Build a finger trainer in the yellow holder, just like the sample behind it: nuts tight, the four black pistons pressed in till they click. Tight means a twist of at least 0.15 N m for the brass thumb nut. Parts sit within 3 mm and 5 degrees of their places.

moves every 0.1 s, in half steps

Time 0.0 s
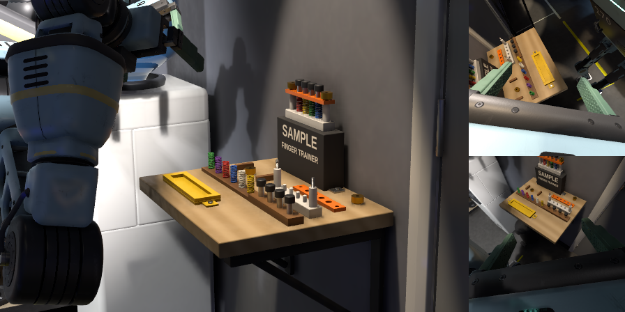C515 R477540521540553575592483463110e452582449 L459548642514561422409539514110e404566719

R500500500500500500460
R510508511498496501460
R526520530495488503460
R543530548491482504460
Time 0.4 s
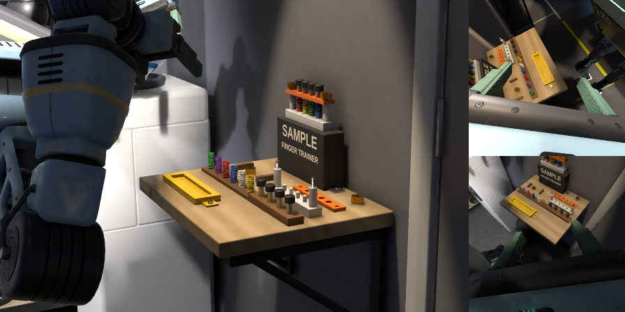C515 R481543526534556575594484469071e452581449 L459548642514561422409539514110e404566719

R553536559489478505460
R558542565488474503469
R561542566488474503500
R560542564487474506500
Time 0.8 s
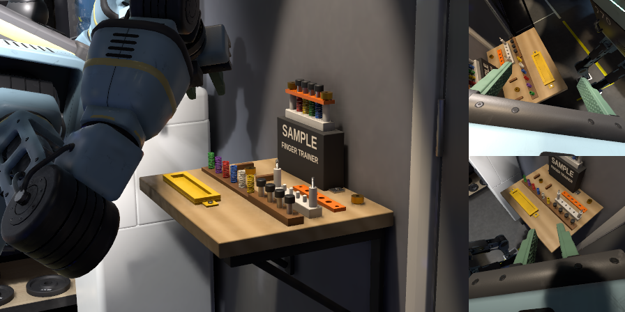C515 R494552540518564574598485489033e455570447 L459548642514561422409539514110e404566719

R560542564487474506500
R561542566489476505500
R563542565488476503500
R562542563488474503500e560382551
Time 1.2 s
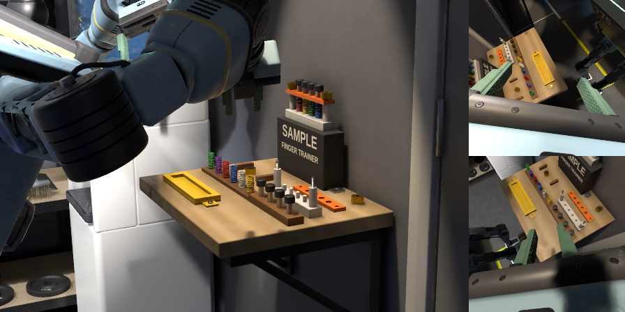C515 R507562554501572569599490510033e465545451 L459548642514561422409539514110e404566719

R564542563487474504500e572400570
R564542563487476506500
R564540563489476505500
R557538557488474503500
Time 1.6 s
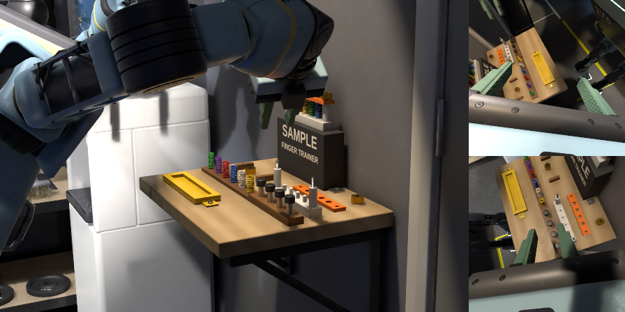C515 R520571568485578561595496530033e481527469 L459548642514561422409539514110e404566719

R545538547487472504500
R536546538491480504500
R531560532496492502500
R522562523
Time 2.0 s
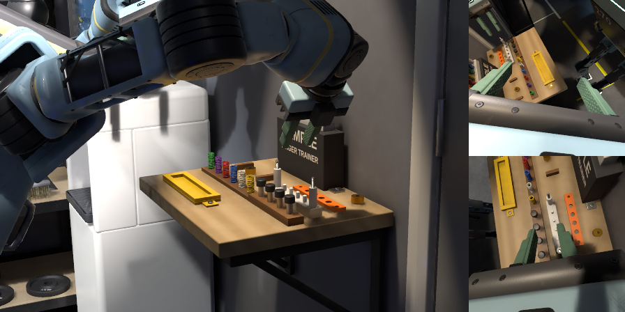C515 R528582576476581553591500541033e493525485 L459548642514561422409539514110e404566719

R512556512
R504538503
R500518500500500500500
hold
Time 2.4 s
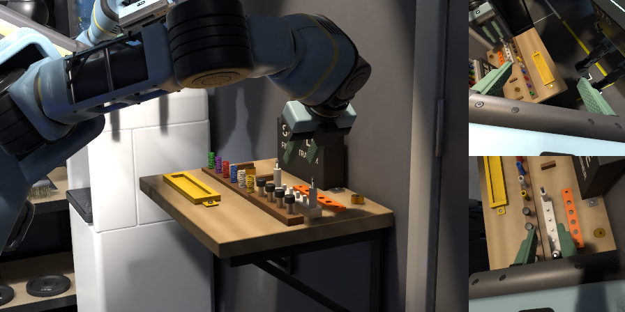C515 R529589577476581553591500541033e495528488 L459548642514561422409539514110e404566719

hold
R499502503
R499518507
R497538512
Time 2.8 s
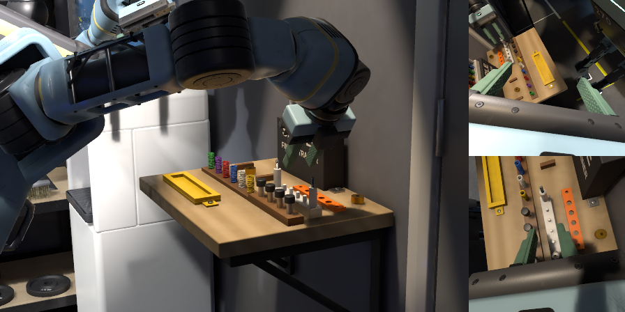C515 R529592578476581553591500541033e496529488 L459548642514561422409539514110e404566719

R498548514
R499550512
R501548506
R501546502
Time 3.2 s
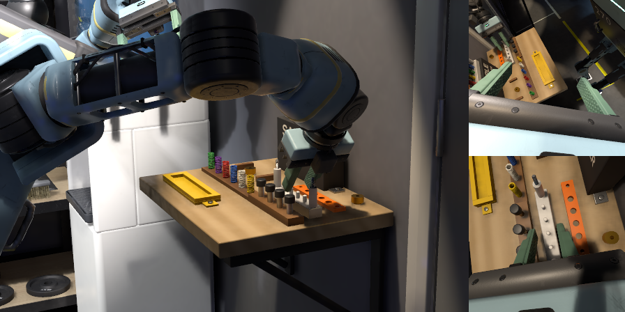C515 R528603580476581553591500541033e498533491 L459548642514561422409539514110e404566719

R500536500
R500524500
R500512500
hold
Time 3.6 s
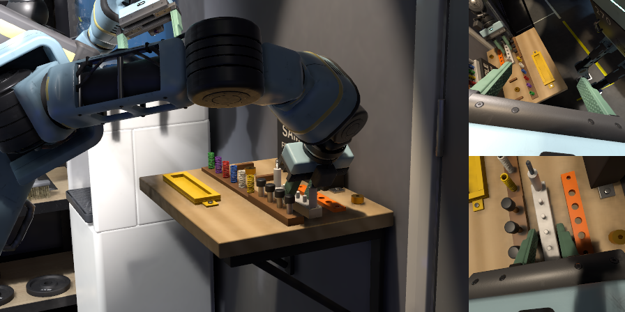C515 R529607580476581554591500541033e499535492 L459548642514561422409539514110e404566719

hold
R500500500500500500467
hold
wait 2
R500496500
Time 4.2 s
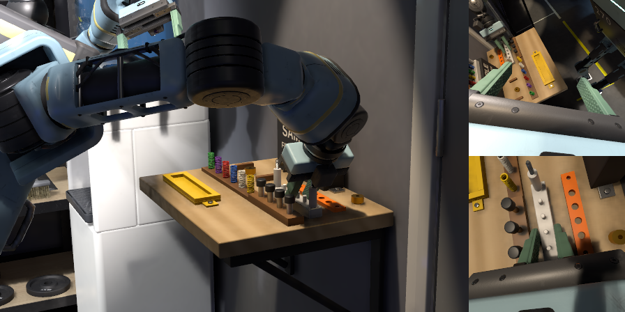C515 R529607580476581554591500541025e499535492 L459548642514561422409539514110e404566719

R500474500
R498448501
R486430507
R470430517e485468492
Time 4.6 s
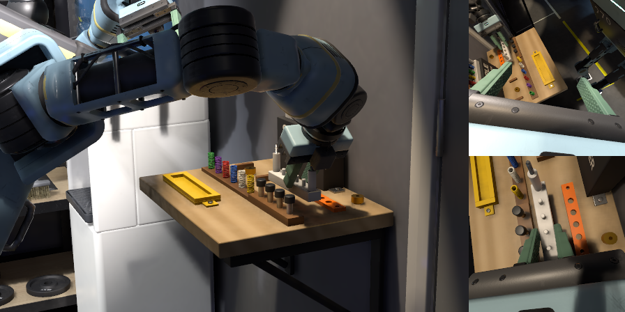C515 R527598580476581553591500541025e497530491 L459548642514561422409539514110e404566719

R448454530e489476496
R427484542
R416498547
R414500546
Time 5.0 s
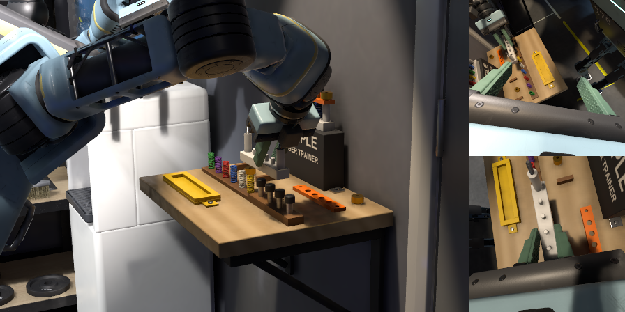C515 R513592589476581553591500541025e495525491 L459548642514561422409539514110e404566719

R414498546
R414498546
R415500545e500472538
R417500545500500500500e506486535
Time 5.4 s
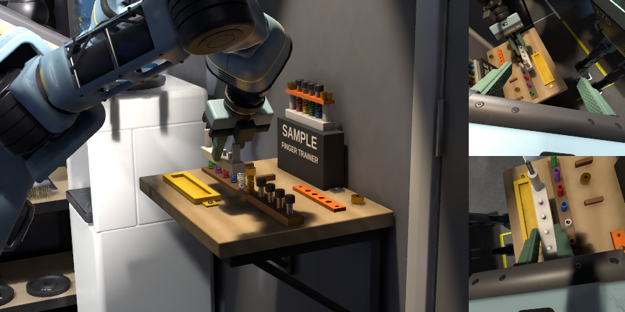C515 R496592597476581553591500541025e495518499 L459548642514561422409539514110e404566719

R428506539e510500535
R444512532e513508531
R467522518e514518520
R486530507e515526508
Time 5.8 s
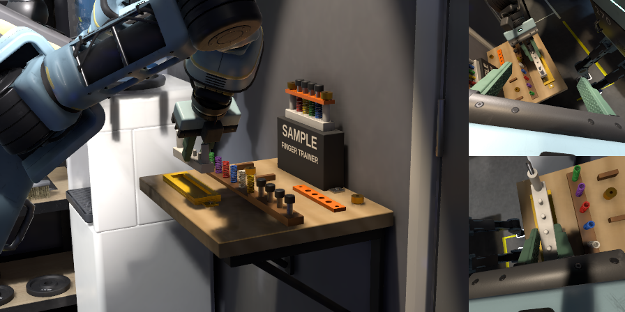C515 R481595606476581553591500541025e497519505 L459548642514561422409539514110e404566719

R496524502e512526503
Re506516499
R500502500
hold
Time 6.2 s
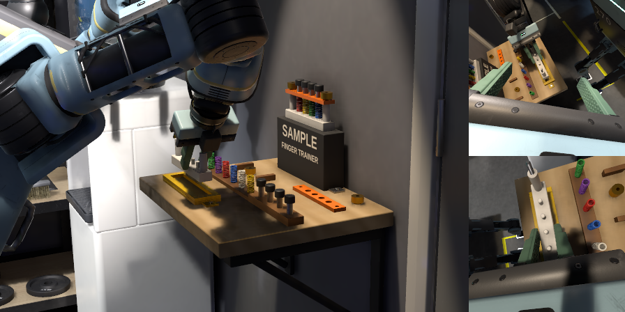C515 R481598606476581554591500541025e499522505 L459548642514561422409539514110e404566719

hold
hold
R501510497500500491500e501500502
R500520496501500484500e500496504
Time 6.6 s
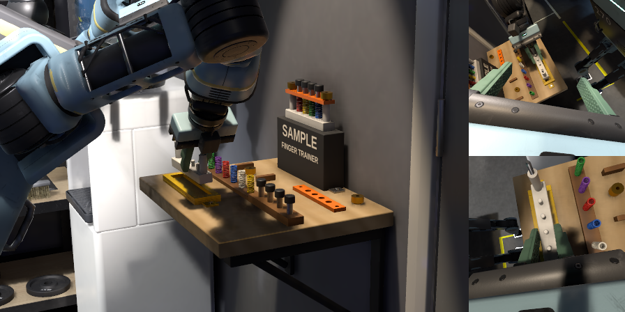C515 R481600606479582554591496541025e499522506 L459548642514561422409539514110e404566719

R496520497502500486500e498494510
R497516499501500488500e500496509
R500512500e503504505
R500510500e505512502
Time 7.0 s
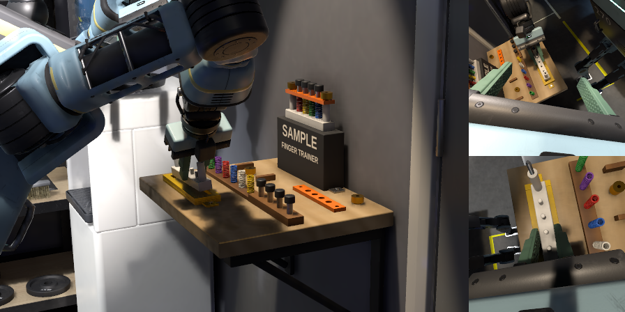C515 R480603605485583554590490541025e499522507 L459548642514561422409539514110e404566719

R499506503e505514502
R496502506e506514499
R497504504505500502500e506522490
R498506501508500503500e507528483
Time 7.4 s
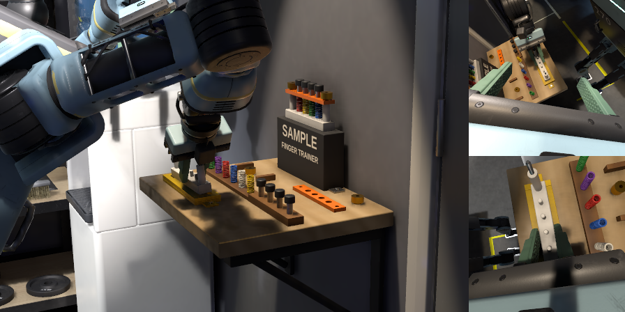C515 R480604606484581556591490541025e501525506 L459548642514561422409539514110e404566719

R495506498
R494502496501500502500e503518492
R496504497497500508500e505528493
R499506498494500514500
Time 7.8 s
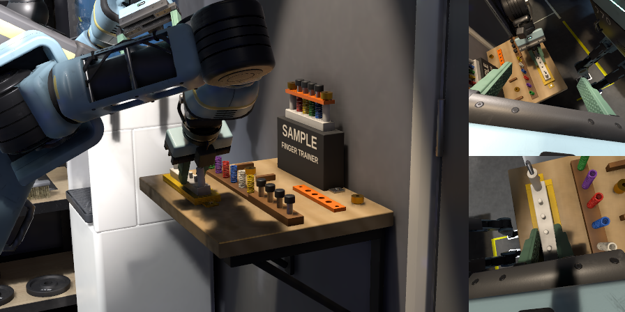C515 R480605606481581556591493541025e502530504 L459548643514561422409539514110e404566719

R502508499494500514500
R502506499494500512500
hold
hold
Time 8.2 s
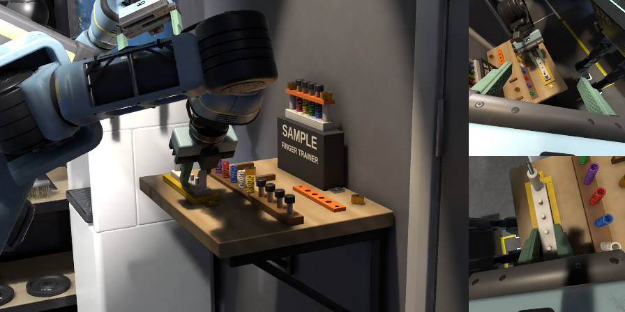C515 R480606606476581554591500541025e503534504 L459548642514561422409539514110e404566719

hold
R500502500500500500515
hold
hold
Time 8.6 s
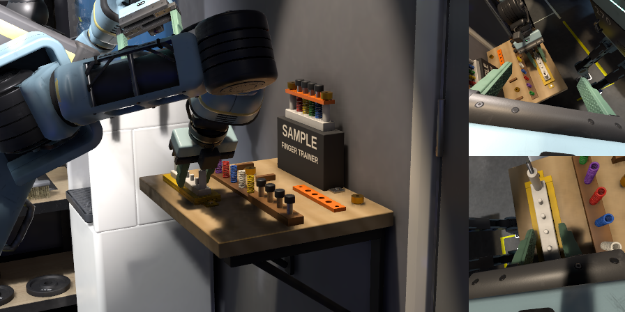C515 R480606605476581554591500541040e503534504 L459548642514561422409539514110e404566719

hold
R504486505
R510464511
R516458519500508500488e496482502
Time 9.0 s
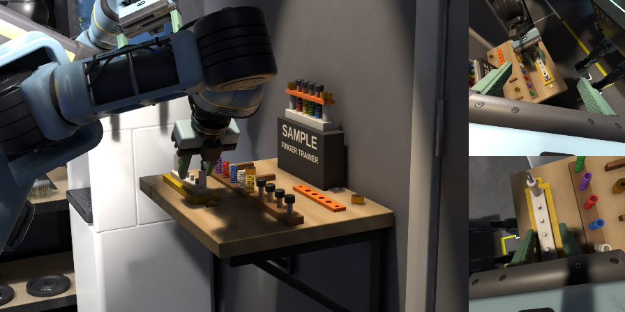C515 R481601607476581554591500540039e503532504 L459548642514561422409539514110e404566719

R524470526502522499500e497482508
R533484535502532499500e502490517
R541492543504534498500e507506523
R544494545504534498500e509510527
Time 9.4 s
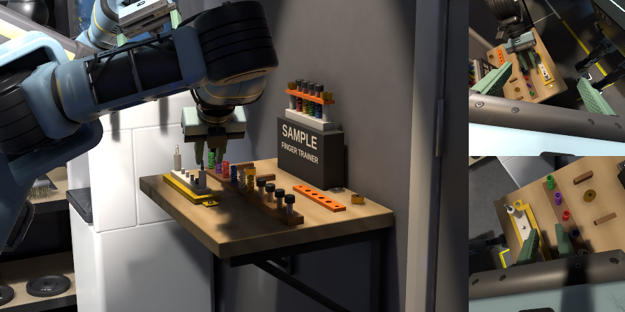C515 R489598615489580559598499519028e503531508 L459548642514561422409539514110e404566719

R544494545503534501500e510518531
R536496538503530501500e514540520
R525508524502520499500e514552511
R514510511502510499500e510542502
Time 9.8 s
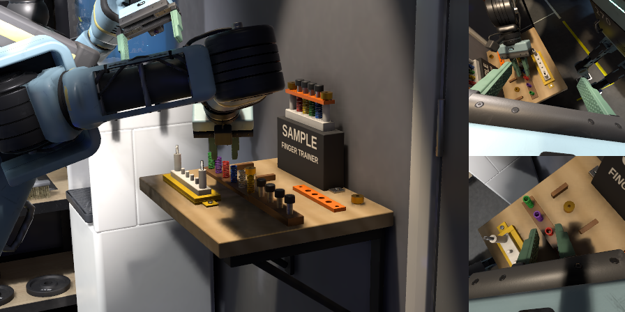C515 R495598622500579562600499500028e506538512 L459548642514561422409539514110e404566719

R507506505502504499500e504522500
Re501506502
hold
hold
hold
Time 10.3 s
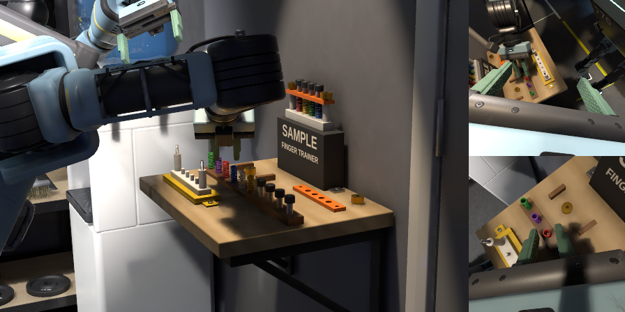C515 R496599623501578562600499499028e506541513 L459548642514561422409539514110e404566719

R498516505e506538504 Le498500501
R496530511e509578505
R498532505e505566506
R501522502e502534499
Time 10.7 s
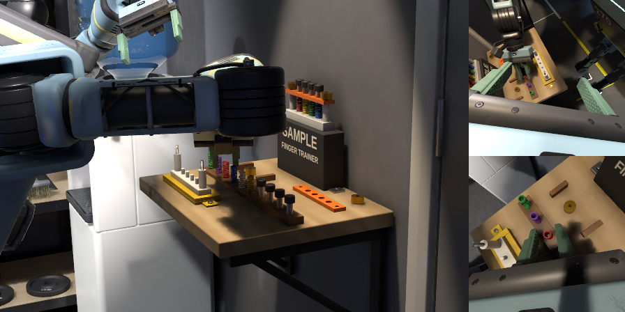C515 R495603624501578562600499500028e507552513 L459548642514561422409539514110e404566719

R500512500
hold
hold
R500500500500500500472
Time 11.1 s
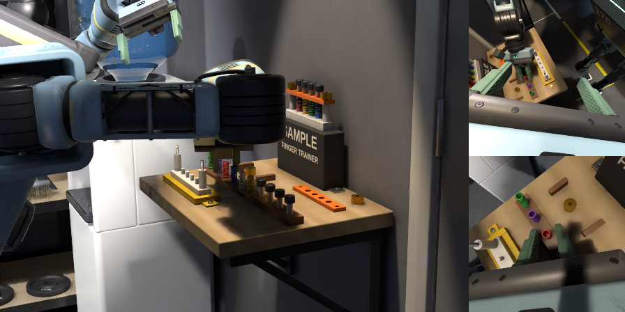C515 R495605624501578562600499499028e507554513 L459548642514561422409539514110e404566719

hold
hold
hold
R500498500
R500486500
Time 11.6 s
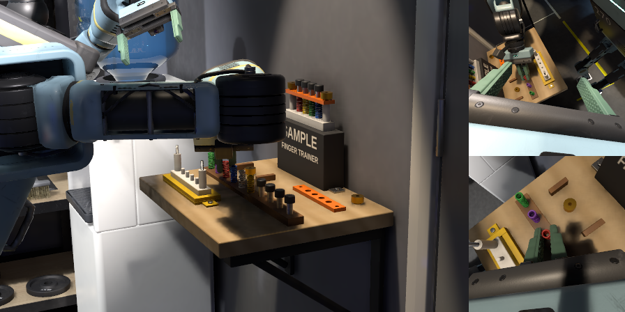C515 R495605624501578562600499499013e507554513 L459548642514561422409539514110e404566719

R497470499
R485464496500492500500e497462499
R470468492500482500500e496464497
R454480487500472500500
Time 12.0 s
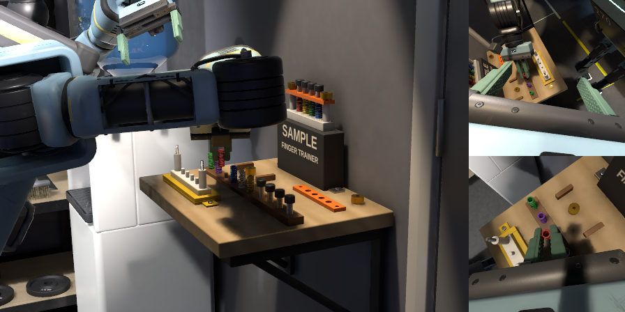C515 R492598623497578562600499506013e507547512 L459548642514561422409539514110e404566719

R441490484500466500500e496484497
R437496484500462500500e497480499
R439498485498464501500
R449500487499470503500
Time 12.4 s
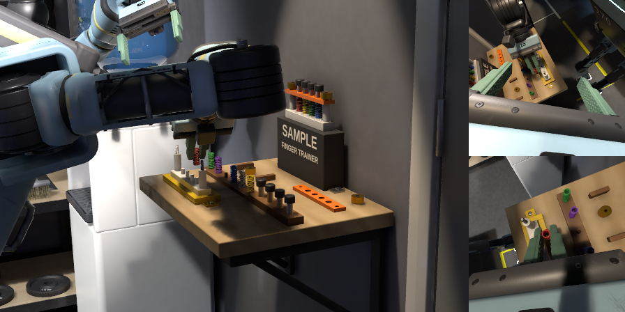C515 R479597620481579559595499532013e507544512 L459548642514561422409539514110e404566719

R464496491501478502500
R480500492500488500500
R492500497
R497500499500498500500
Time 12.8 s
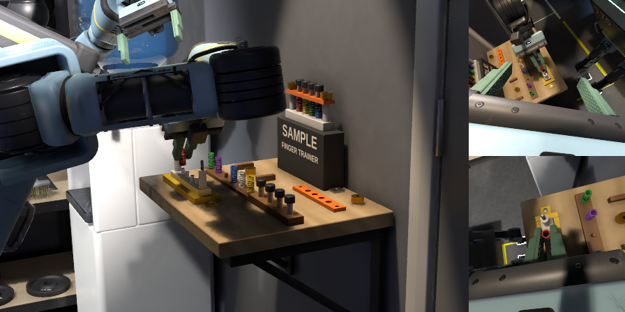C515 R474597618475579557591499541013e507544512 L459548642514561422409539514110e404566719

hold
hold
hold
R500502500
R502508499
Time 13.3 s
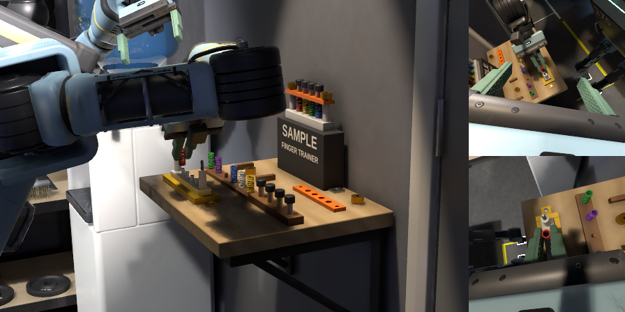C515 R474597618475579556591499542013e507545512 L459548642514561422409539514110e404566719

R502510499
R502510499
R500512500
R500512500
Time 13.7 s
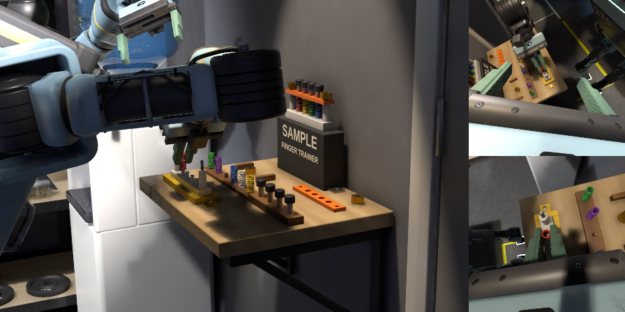C515 R474599618475579556591499542013e507546512 L459548642514561422409539514110e404566719

R498512501
R500510500
hold
hold
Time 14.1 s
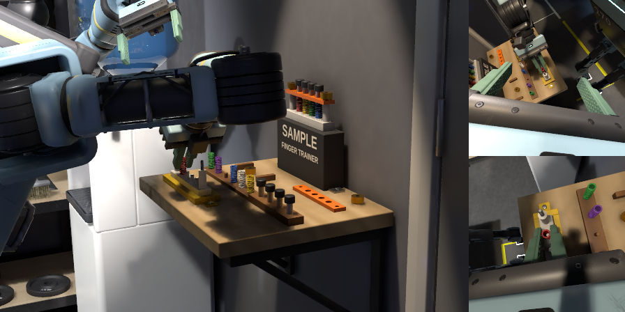C515 R474601618475578557591499542013e507546512 L459548642514561422409539514110e404566719

hold
R500500500500500500511
hold
hold
hold
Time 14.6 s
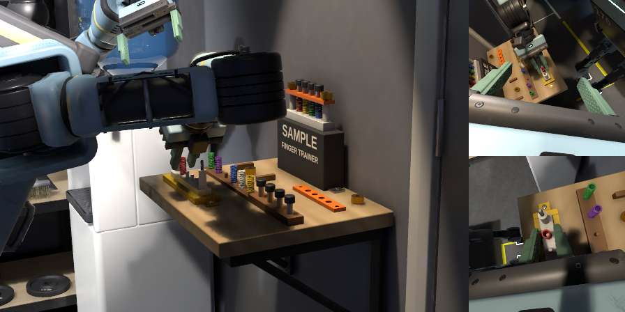C515 R474601618475578557591499542024e507546512 L459548642514561422409539514110e404566719

R501492497
R506470495
R515458490500506500505e495484480
R532470483500518500500e492488470
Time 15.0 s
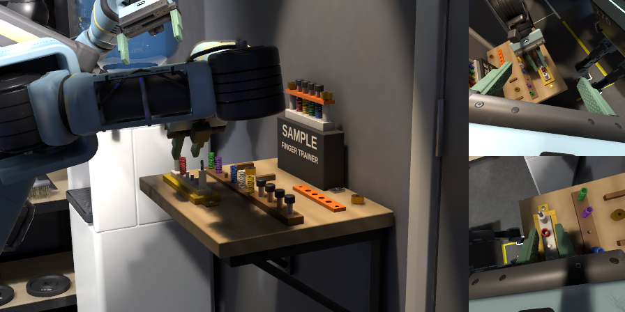C515 R477595616477578557592499539029e506544510 L459548642514561422409539514110e404566719

R544488472498528501500e491490458
R554496465498532501500e487492455
R560498462500532500500e485496447
R561498461500534500500e485498450
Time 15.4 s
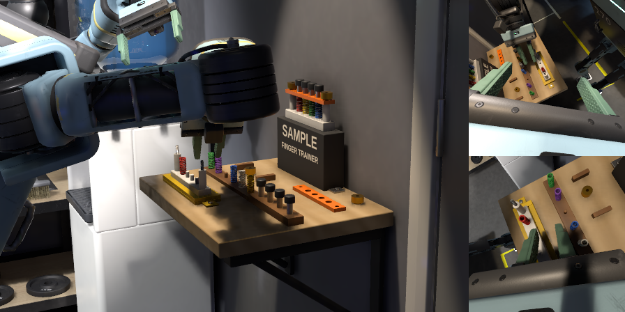C515 R489594609491579561599500516029e504543499 L459548642514561422409539514110e404566719

R561500461500534500500
R561500461499532498500
R558500463497532499500
R551500468498532501500
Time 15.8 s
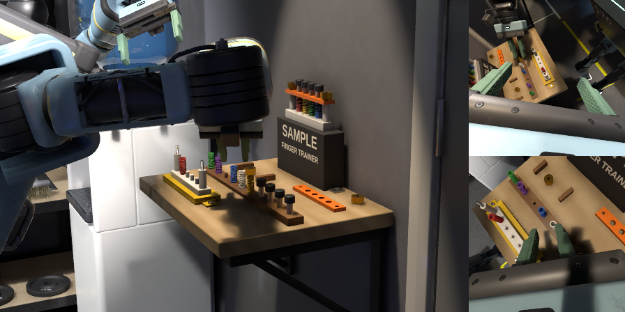C515 R502594601506579561600500491029e500542490 L459548642514561422409539514110e404566719

R541508474500528500500
R527522482
R514530489e499520494
R508520494
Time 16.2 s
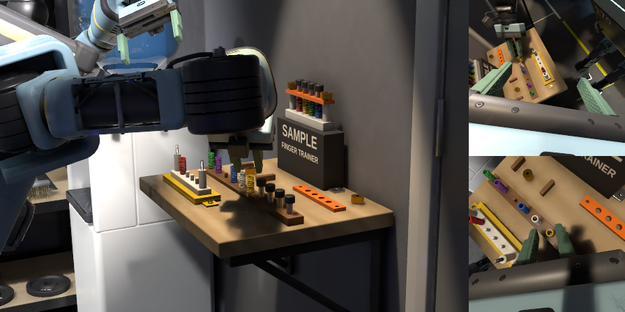C515 R507598597511579560598500482029e499544487 L459548642514561422409539514110e404566719

hold
hold
hold
hold
R503518505
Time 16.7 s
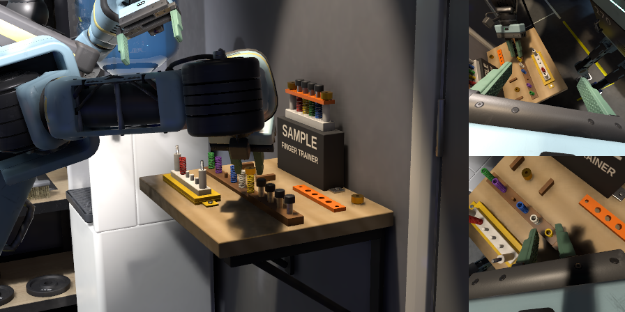C515 R507598597512579560598500482029e499544486 L459548642514561422409539514110e404566719

R503532510
R503534505e507500514
R501524502e502492508
R500510500
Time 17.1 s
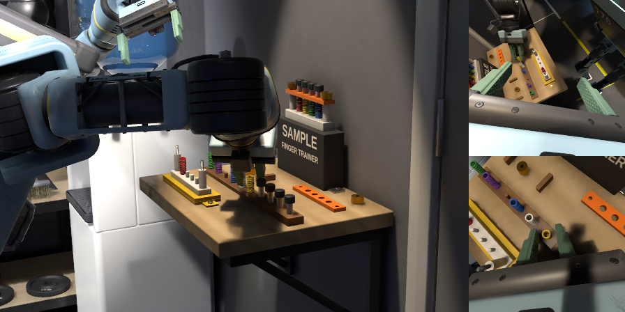C515 R508605598511579560598499482029e500545489 L459548642514561422409539514110e404566719

hold
hold
R500502500498500501471
hold
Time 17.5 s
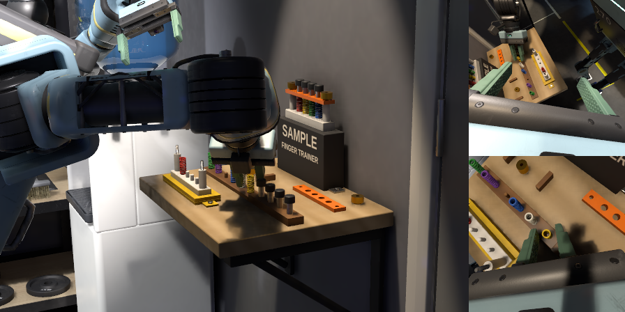C515 R508605598511579560598500482028e500545489 L459548642514561422409539514110e404566719

R500500500
hold
hold
hold
R500492500
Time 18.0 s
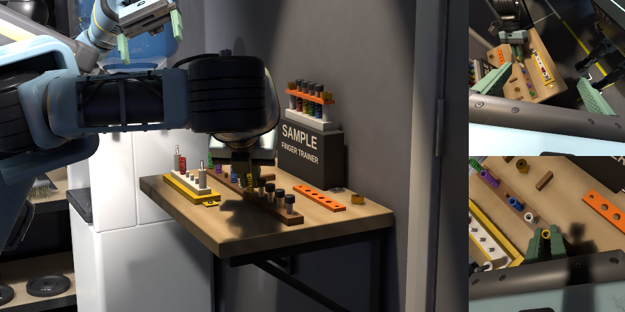C515 R508605598511579560598500482013e500545489 L459548642514561422409539514110e404566719

R500476500
R495466503502498499500
R482464509502490499500
R468474517500482500500
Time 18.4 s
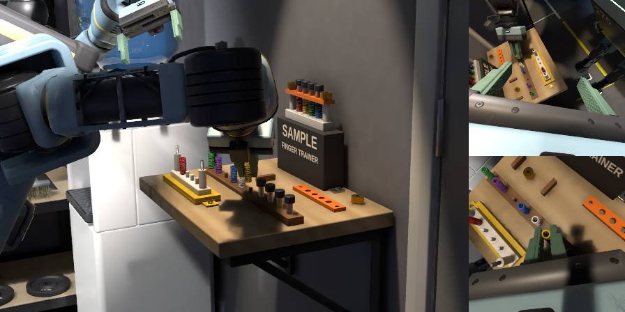C515 R506599599510579561599500485013e499542489 L459548642514561422409539514110e404566719

R454486524500474500500
R446496526500468500500
R444498527500466500500
R442500528500468500500e513506531
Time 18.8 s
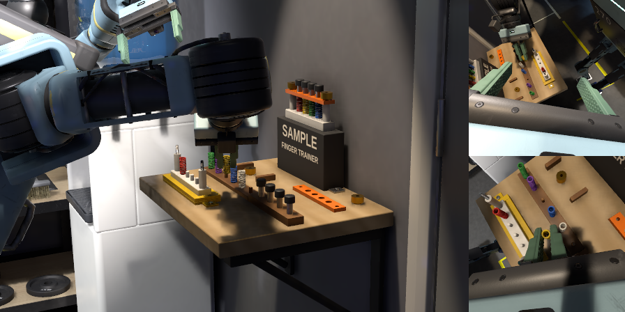C515 R495597604496579561600499507013e501540494 L459548642514561422409539514110e404566719

R442500528501468502500
R443498525501468502500
R446496526500468500500
R453498523500472500500
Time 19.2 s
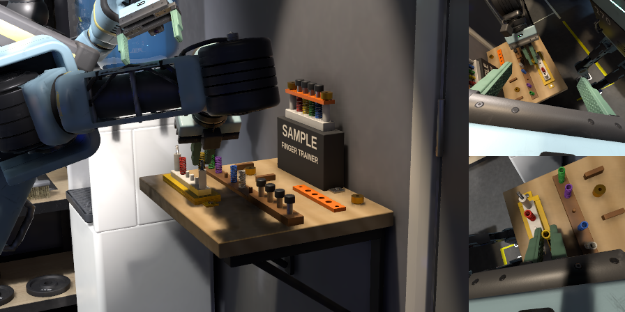C515 R483597610482579558595499531013e504541502 L459548642514561422409539514110e404566719

R466500517500480500500
R478500509500488500500
R488500503500494500500
hold
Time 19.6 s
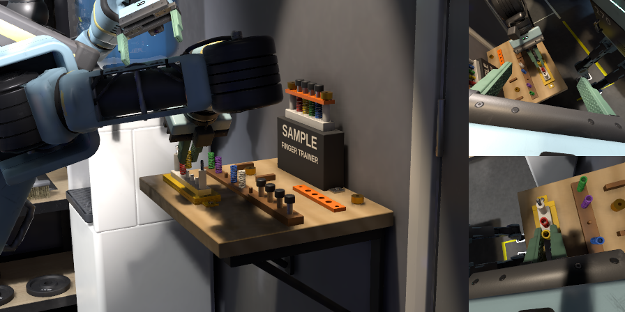C515 R477597612476579556591499541013e505541506 L459548642514561422409539514110e404566719

hold
hold
R500502500
R499506498
R497510499
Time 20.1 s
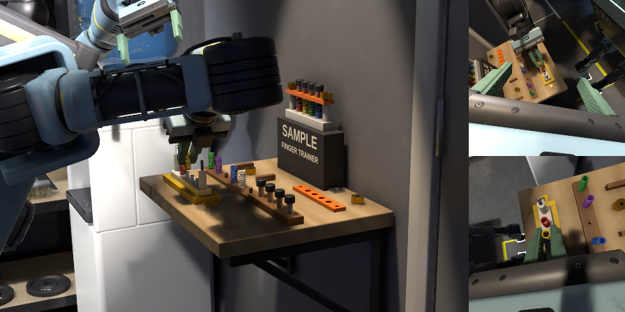C515 R477598612476579556591499541013e505541506 L459548642514561422409539514110e404566719

R500512500
R500512500
R500512500e504512498
R500512500
